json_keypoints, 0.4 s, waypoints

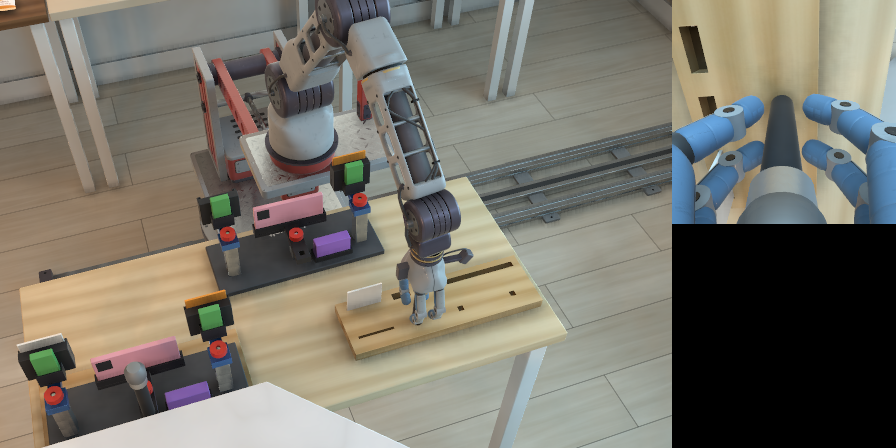R 883 48 76, 0 -1 -100, 100 -6 0, 26, tips 19 -21 146, 18 21 147, -18 21 147, -18 -21 147. Base. Camera 1684 -419 1311, -63 23 -74, 35 94 0
{"arm": {"points": [882.9, 48.5, 196.1, 860.6, 49.2, 76.0, 906.3, 46.3, 76.2], "thumb": [18.6, -20.8, 146.4], "index": [18.4, 21.0, 146.9], "middle": [-18.4, 20.9, 146.9], "ring": [-18.4, -20.7, 146.8]}, "base": [0.0, 0.0, 0.000]}

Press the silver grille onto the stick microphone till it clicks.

{"arm": {"points": [882.1, 48.4, 177.5, 859.8, 48.6, 57.4, 904.9, 45.7, 57.5], "thumb": [18.6, -20.9, 146.4], "index": [18.4, 20.4, 147.1], "middle": [-18.4, 21.1, 146.9], "ring": [-18.4, -20.8, 146.8]}, "base": [0.0, -0.1, 0.001]}
